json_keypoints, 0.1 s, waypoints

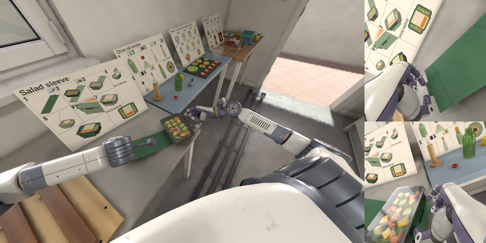R 485 -225 824, -9 83 -55, 99 10 0, 43, tips 15 7 119, 15 87 121, 6 44 74, -10 40 66, -22 39 60. L 444 124 808, 1 32 -95, -99 -10 -4, 12, tips 16 -27 106, 18 -63 107, 6 -44 64, -10 -43 57, -22 -41 53. Base. Camera 121 -30 1306, 60 -26 -76, -40 -92 0
{"right": {"points": [495.8, -325.1, 889.9, 453.8, -228.7, 824.0, 516.9, -222.0, 824.1], "thumb": [15.5, 7.0, 118.9], "index": [14.9, 87.4, 120.8], "middle": [6.1, 43.6, 74.2], "ring": [-9.9, 40.3, 66.3], "little": [-21.6, 38.9, 59.8]}, "left": {"points": [443.1, 84.9, 921.9, 428.6, 122.4, 807.8, 460.1, 125.4, 809.1], "thumb": [16.3, -26.9, 106.2], "index": [18.0, -62.9, 107.2], "middle": [6.2, -44.1, 64.1], "ring": [-9.8, -42.5, 57.2], "little": [-21.9, -41.0, 52.6]}, "base": [0.0, 0.0, 0.000]}

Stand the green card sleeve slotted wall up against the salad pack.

{"right": {"points": [495.8, -326.1, 888.8, 454.2, -229.8, 822.5, 517.0, -223.2, 822.7], "thumb": [15.8, 5.9, 119.9], "middle": [6.1, 43.6, 74.3], "ring": [-9.9, 40.4, 66.4], "little": [-20.5, 38.8, 59.8]}, "left": {"points": [448.2, 51.9, 972.7, 434.4, 105.6, 865.5, 459.8, 108.1, 866.5], "thumb": [17.4, -31.1, 104.6], "index": [18.0, -58.9, 106.2], "middle": [6.2, -44.1, 64.0], "ring": [-9.9, -42.7, 56.9], "little": [-21.1, -40.1, 53.4]}, "base": [-0.2, 0.0, -0.001]}
